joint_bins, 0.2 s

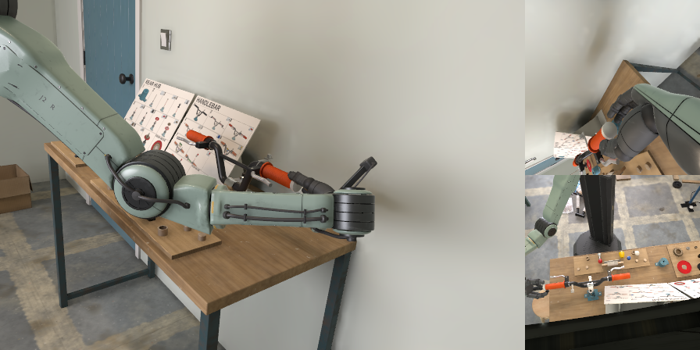R joints 15 44 53 69 -108 47, 687 86 188, -45 89 10, 53 35 -77, 47, tips 20 22 149, 30 89 150, 8 88 150, -13 50 75. Torso joints 594. Base. Camera 459 -720 498, 16 93 -33, 99 -13 11

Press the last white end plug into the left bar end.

130 140 117 118 131 115 102 128 128 128 128 128 128 128 128 128 128 127 129 128 128 128 128
